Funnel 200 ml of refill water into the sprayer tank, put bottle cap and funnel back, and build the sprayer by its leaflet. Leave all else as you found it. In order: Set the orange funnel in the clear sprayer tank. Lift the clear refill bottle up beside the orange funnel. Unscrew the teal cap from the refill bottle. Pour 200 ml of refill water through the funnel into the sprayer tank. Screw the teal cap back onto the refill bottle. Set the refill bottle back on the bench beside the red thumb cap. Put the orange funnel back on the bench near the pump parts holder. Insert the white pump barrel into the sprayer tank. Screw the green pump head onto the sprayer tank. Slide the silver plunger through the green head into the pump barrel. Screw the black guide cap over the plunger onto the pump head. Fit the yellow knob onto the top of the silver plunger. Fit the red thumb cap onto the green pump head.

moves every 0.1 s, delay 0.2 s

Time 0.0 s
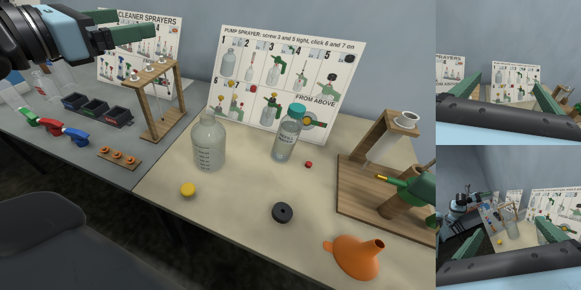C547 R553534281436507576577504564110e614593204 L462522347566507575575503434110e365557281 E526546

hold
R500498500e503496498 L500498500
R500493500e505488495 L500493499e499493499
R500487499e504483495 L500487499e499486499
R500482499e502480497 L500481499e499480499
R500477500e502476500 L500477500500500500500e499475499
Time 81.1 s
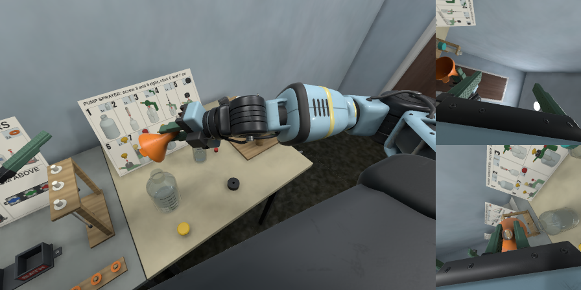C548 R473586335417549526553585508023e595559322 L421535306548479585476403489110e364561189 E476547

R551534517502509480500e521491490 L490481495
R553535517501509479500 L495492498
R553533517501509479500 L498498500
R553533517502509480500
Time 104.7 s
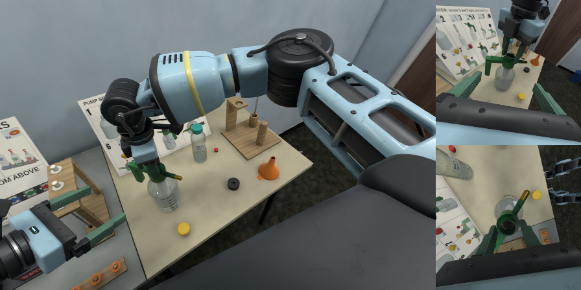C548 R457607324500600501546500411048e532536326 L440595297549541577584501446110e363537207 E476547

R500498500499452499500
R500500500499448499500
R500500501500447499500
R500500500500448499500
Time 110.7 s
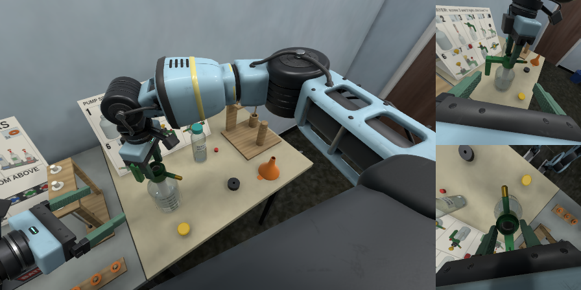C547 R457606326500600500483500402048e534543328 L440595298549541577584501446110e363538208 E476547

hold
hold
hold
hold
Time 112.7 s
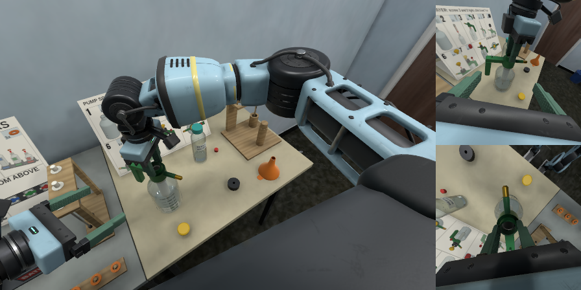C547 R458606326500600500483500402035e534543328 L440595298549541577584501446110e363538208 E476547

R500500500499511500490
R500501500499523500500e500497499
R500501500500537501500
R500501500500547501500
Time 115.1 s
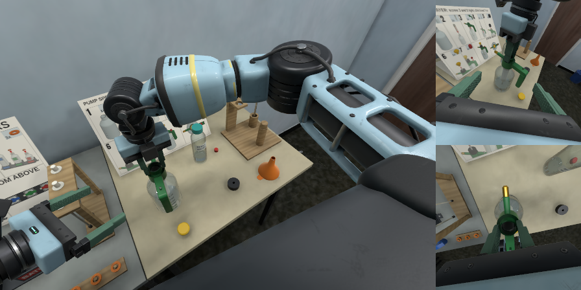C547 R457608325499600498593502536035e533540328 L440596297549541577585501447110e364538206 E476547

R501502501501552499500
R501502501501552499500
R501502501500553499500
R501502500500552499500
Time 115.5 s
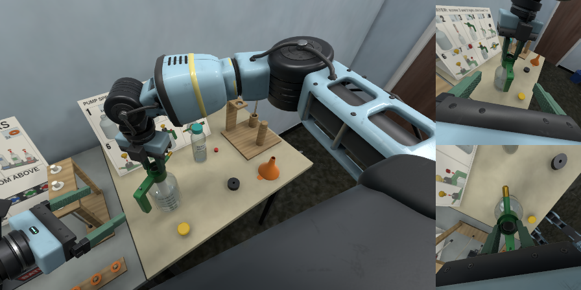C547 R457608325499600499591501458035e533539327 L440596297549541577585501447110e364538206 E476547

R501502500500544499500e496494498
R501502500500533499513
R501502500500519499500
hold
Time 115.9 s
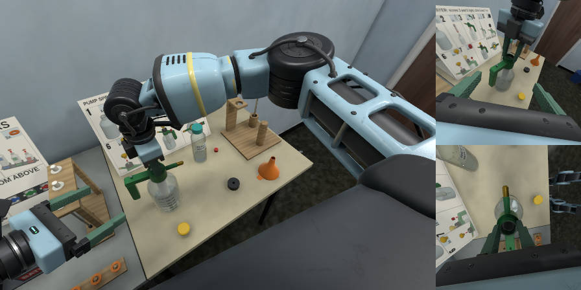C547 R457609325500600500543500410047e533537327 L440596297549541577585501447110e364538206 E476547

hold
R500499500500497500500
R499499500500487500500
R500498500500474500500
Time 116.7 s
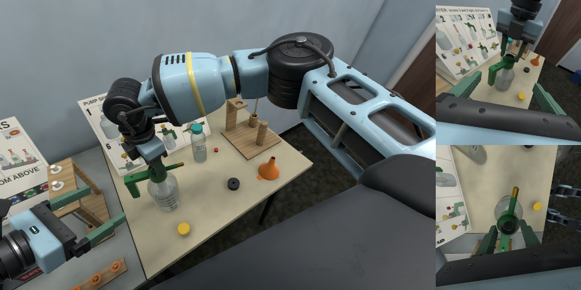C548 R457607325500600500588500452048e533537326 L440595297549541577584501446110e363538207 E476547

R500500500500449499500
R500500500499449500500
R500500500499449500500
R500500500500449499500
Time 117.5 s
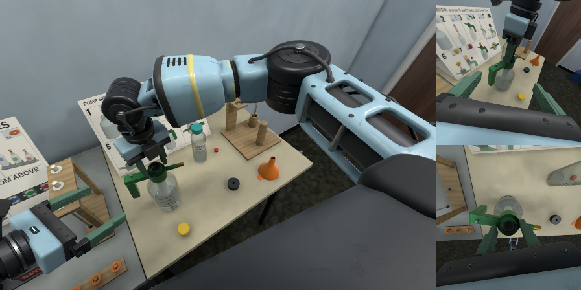C548 R457607325500600500557500582048e533540327 L440595297549541577584501446110e363538207 E476547

R500500500500449499500e500498500
R500500500500449499500
R500500500500449500500
R501500500500449500500
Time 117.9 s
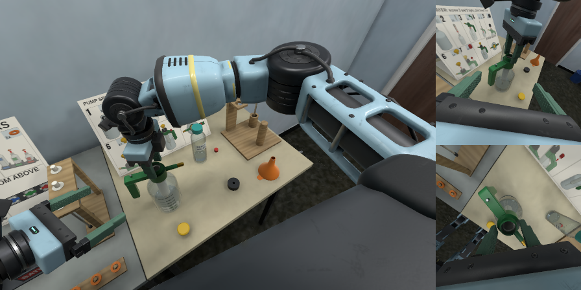C547 R457607325500600500482500598048e533541327 L440596297549541577585501447110e364538206 E476547

R500501500500449499500
R500500500500449499500
R500500500500449499500
R500500500500449500500
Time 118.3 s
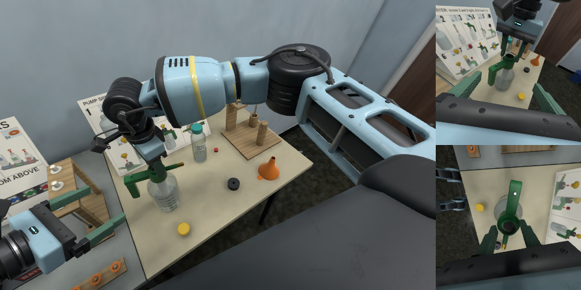C547 R457607325500600500418500557048e533542328 L440596297549541577585501447110e364538206 E476547

R500500500500449500500
R500500500500449499500
R500500500500449499500e498498499
R499500500500451499500
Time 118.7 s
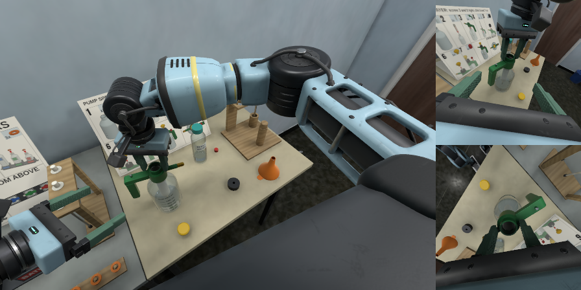C547 R458607325500600500402500483048e534543328 L440596297549541577585501447110e364538206 E476547

R500501500500458499500
R500503499499468499500
R500501500500482500500
hold
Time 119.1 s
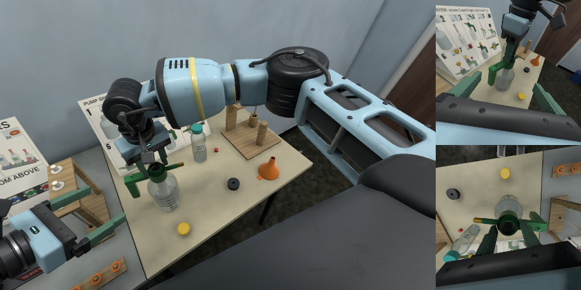C548 R457607325500600500431500428048e533542327 L440595297549541577584501446110e363538207 E476547

hold
hold
hold
hold
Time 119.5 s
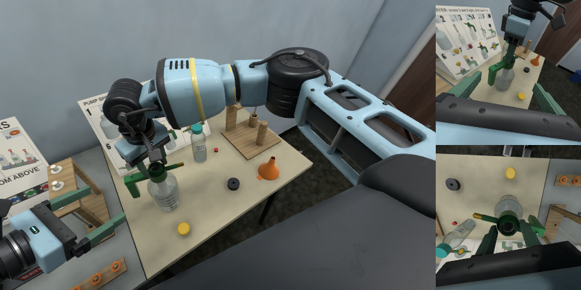C548 R457607325500600500434500425048e533542327 L440595297549541577584501446110e363538207 E476547

hold
hold
hold
hold
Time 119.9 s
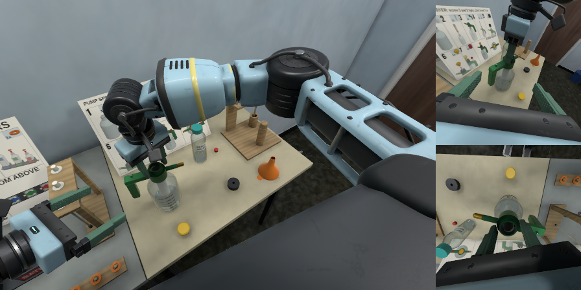C548 R457607325500600500434500425048e533542327 L440595297549541577584501446110e363538207 E476547

hold
hold
hold
hold
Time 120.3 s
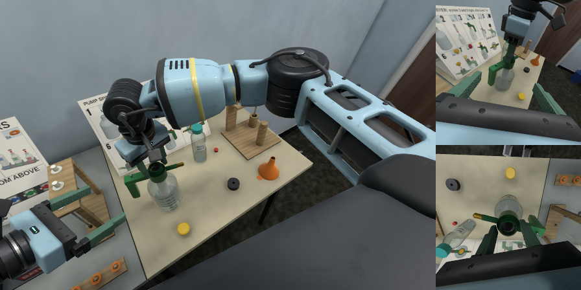C548 R457607325500600500434500425048e533542327 L440595297549541577584501446110e363538207 E476547

hold
R500500501
R500500501500500500460
R500500501500500500460
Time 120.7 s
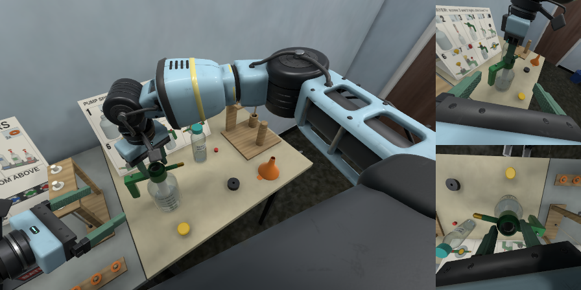C548 R457607325500600500434500425048e533542327 L440595297549541577584501446110e363538207 E476547

R500500501500500500460
R500501500500500500490
R500501500500501500490
R500501500500510500490
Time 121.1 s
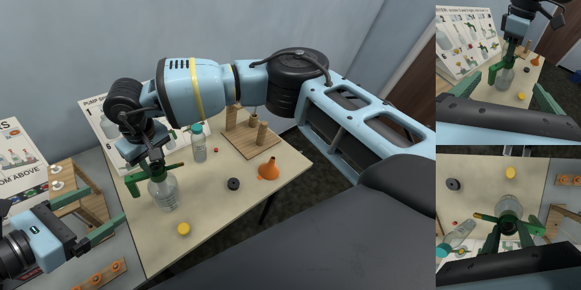C548 R457607325500600500434500425035e533542327 L440595297549541577584501446110e363538207 E476547

R500501500500522500500
R500502500500536501500
R500502501500546501500
R500502501500550501500
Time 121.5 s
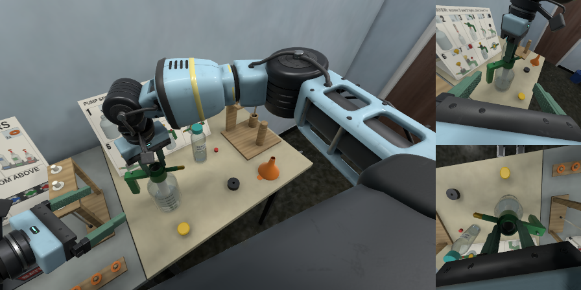C548 R457607325500600500414500450035e533542327 L440595297549541577584501446110e363538207 E476547

R500503500500551501500e501498501
R500503500500551502500
R499503500501551502500
R499503500501550502500
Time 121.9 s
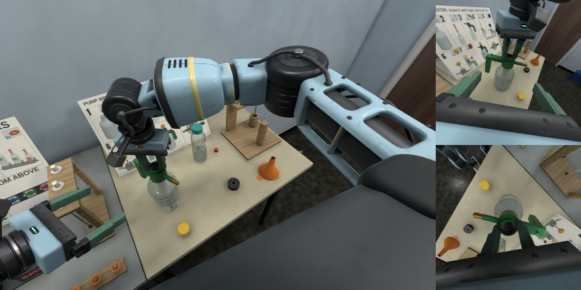C547 R457608325501600499403501524035e533542328 L440596297549541577585501447110e364538206 E476547

R499503501501550502500
R499503501501551502500
R499503501502551502500
R499503501502551502500e501497500
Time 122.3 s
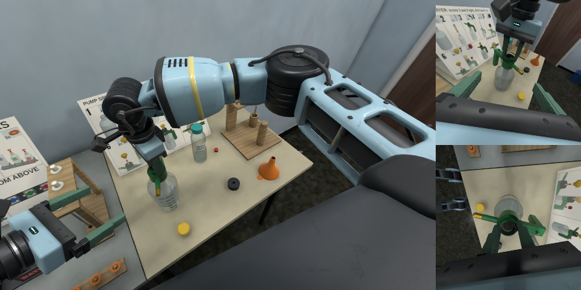C547 R457608325501600498455502589035e533542327 L440596297549541577585501447110e364538206 E476547

R499503501502551501500
R499503501502551501500
R499503502502550501500
R500503502502542501500
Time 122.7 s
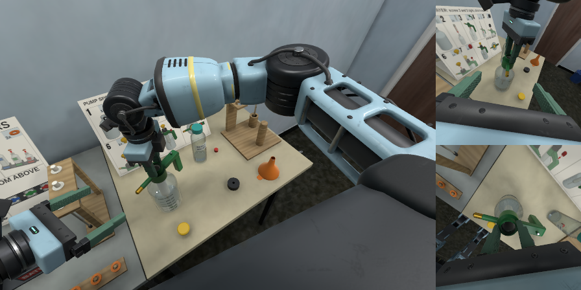C548 R457608325500600498522502597035e533541327 L440595297549541577584501446110e363538207 E476547

R500502502502532500513
R500502501502518500500
R499501501502506500500
hold
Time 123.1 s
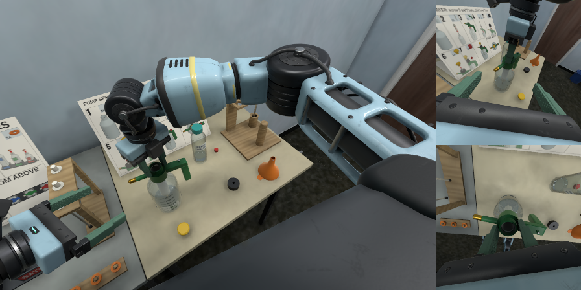C547 R457609325500600498565501576048e533542328 L440596297549541577585501447110e364538206 E476547

hold
R500499500500498500500
R500498500500496500500
R500498500500496500500
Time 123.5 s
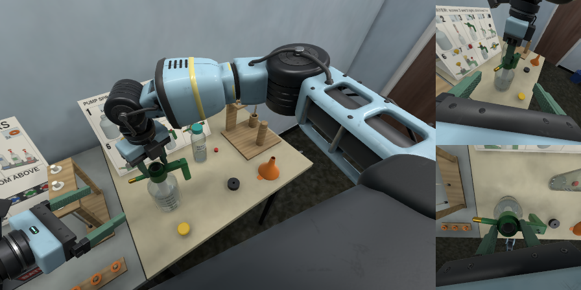C547 R457609326500600499565501576048e533542328 L440596297549541577584501447110e364538206 E476547

R500500500500496500500
R500501500500497500500
hold
hold
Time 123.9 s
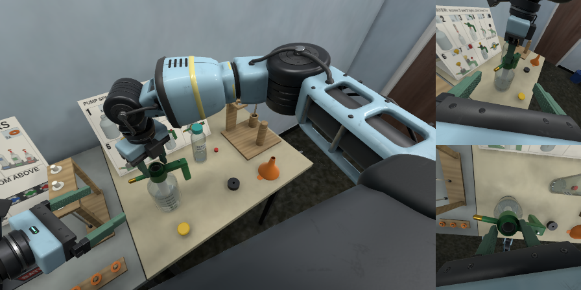C547 R457608326500600500560500580048e533542328 L440596297549541577585501447110e364538206 E476547

hold
hold
hold
hold
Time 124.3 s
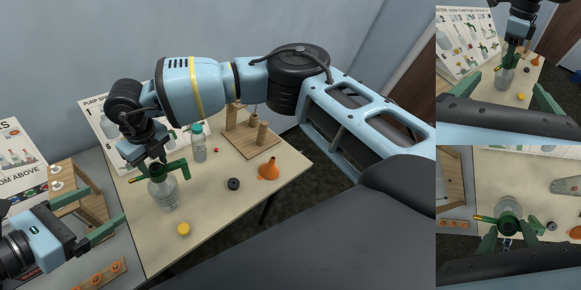C547 R457608326500600500560500580048e533542327 L440596297549541577585501447110e364538206 E476547

hold
hold
hold
hold
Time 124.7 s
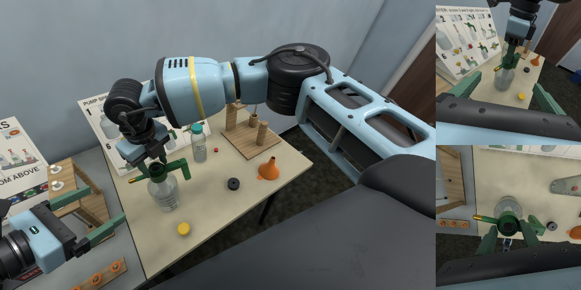C547 R457608326500600500560500580048e533542327 L440596297549541577585501447110e364538206 E476547

hold
hold
hold
hold
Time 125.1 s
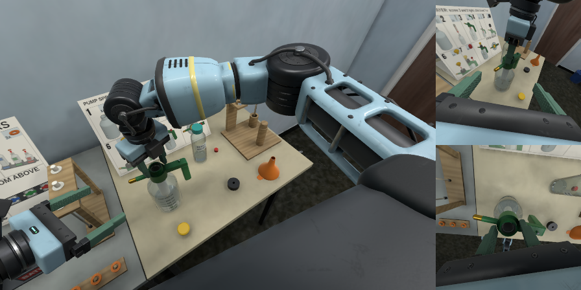C547 R457608326500600500560500580048e533542327 L440596297549541577585501447110e364538206 E476547

hold
hold
hold
hold
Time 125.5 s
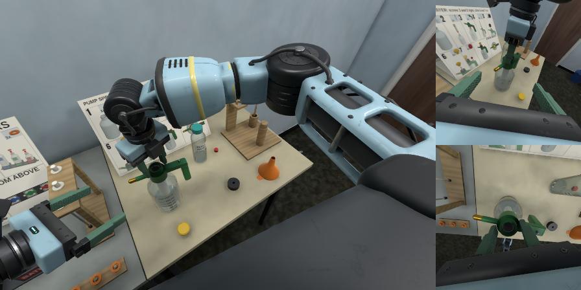C547 R457608326500600500560500580048e533542327 L440596297549541577585501447110e364538206 E476547

hold
hold
hold
hold
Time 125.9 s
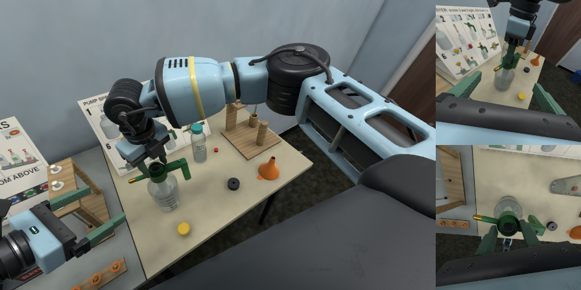C547 R457608326500600500560500580048e533542327 L440596297549541577585501447110e364538206 E476547

hold
hold
hold
hold
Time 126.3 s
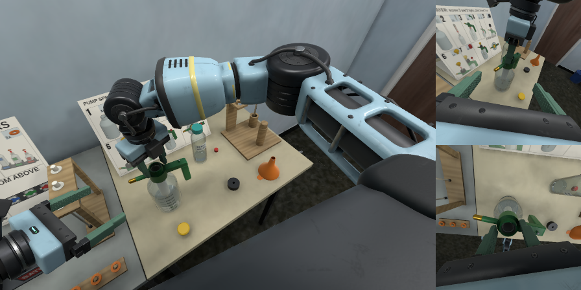C547 R457608326500600500560500580048e533542327 L440596297549541577585501447110e364538206 E476547

hold
hold
hold
hold
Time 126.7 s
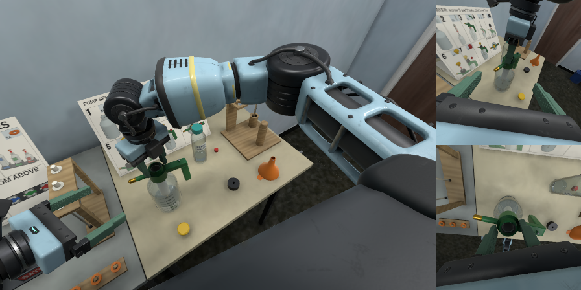C547 R457608326500600500560500580048e533542327 L440596297549541577585501447110e364538206 E476547

hold
hold
hold
hold
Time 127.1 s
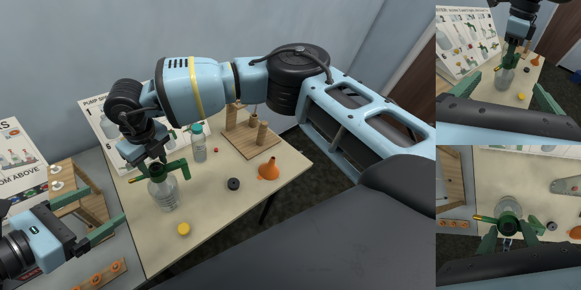C547 R457608326500600500560500580048e533542327 L440596297549541577585501447110e364538206 E476547

hold
hold
hold
hold
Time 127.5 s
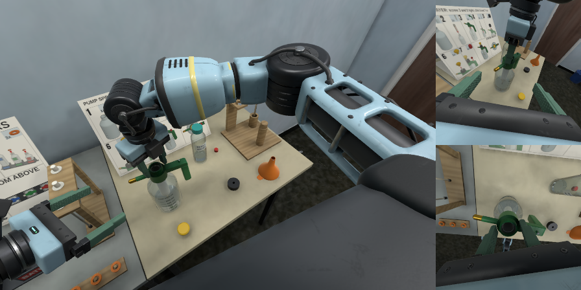C547 R457608326500600500560500580048e533542327 L440596297549541577585501447110e364538206 E476547

hold
hold
hold
hold
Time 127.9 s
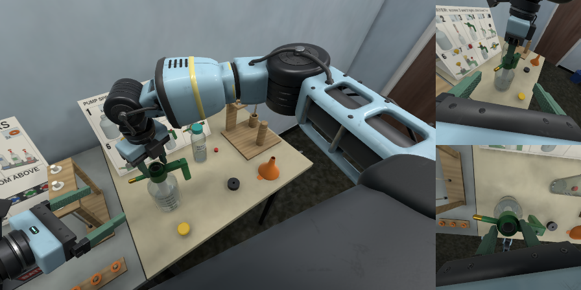C547 R457608326500600500560500580048e533542327 L440596297549541577585501447110e364538206 E476547

hold
hold
hold
hold
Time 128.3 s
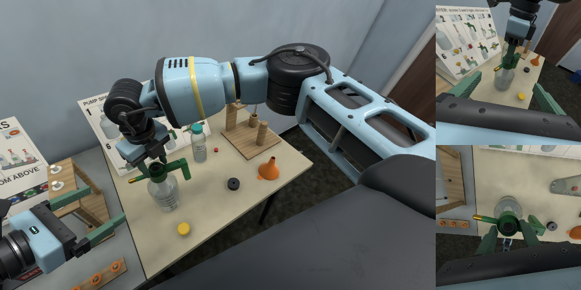C547 R457608326500600500560500580048e533542327 L440596297549541577585501447110e364538206 E476547

hold
hold
hold
hold
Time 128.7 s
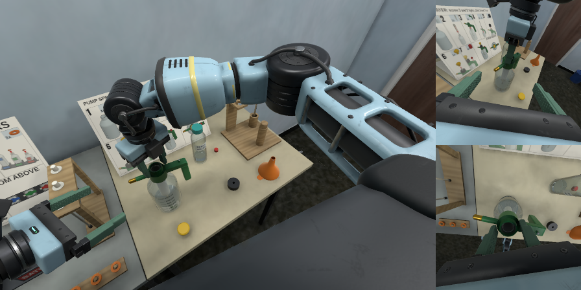C547 R457608326500600500560500580048e533542327 L440596297549541577585501447110e364538206 E476547

hold
hold
hold
hold
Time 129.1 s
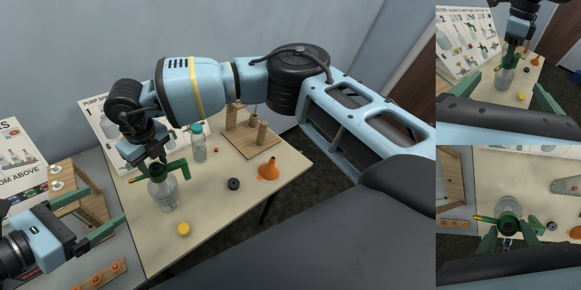C547 R457608326500600500560500580048e533542327 L440596297549541577585501447110e364538206 E476547

hold
hold
hold
hold
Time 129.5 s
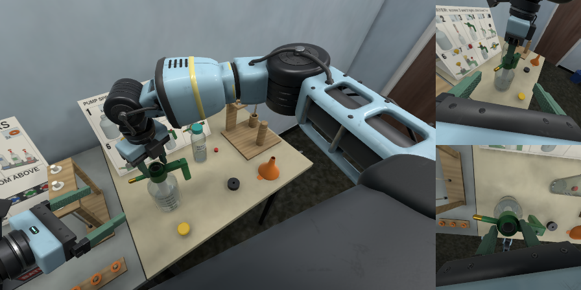C547 R457608326500600500560500580048e533542327 L440596297549541577585501447110e364538206 E476547

hold
hold
hold
hold
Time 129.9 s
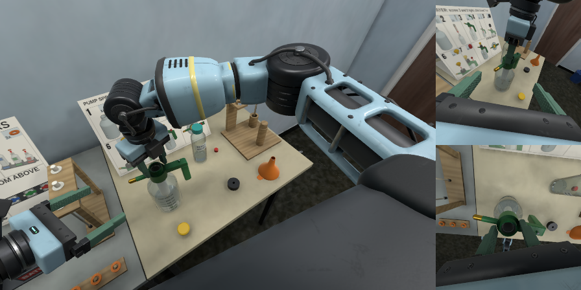C547 R457608326500600500560500580048e533542327 L440596297549541577585501447110e364538206 E476547

hold
hold
hold
hold
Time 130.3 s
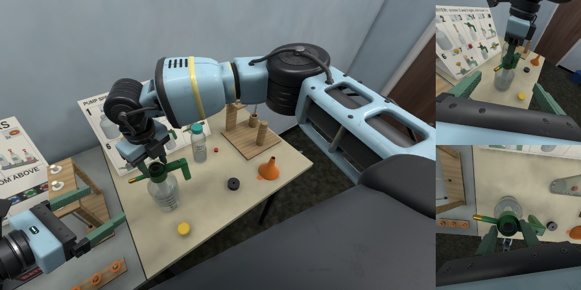C547 R457608326500600500560500580048e533542327 L440596297549541577585501447110e364538206 E476547

hold
hold
hold
hold
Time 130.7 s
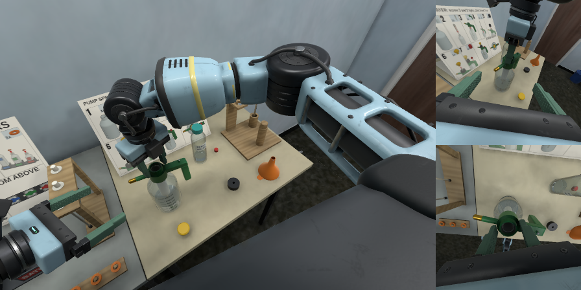C547 R457608326500600500560500580048e533542327 L440596297549541577585501447110e364538206 E476547

hold
hold
hold
hold
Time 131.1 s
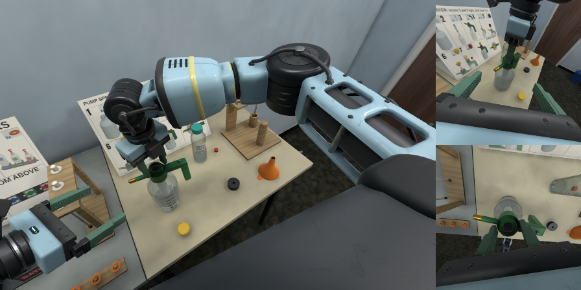C547 R457608326500600500560500580048e533542327 L440596297549541577585501447110e364538206 E476547

hold
hold
hold
hold
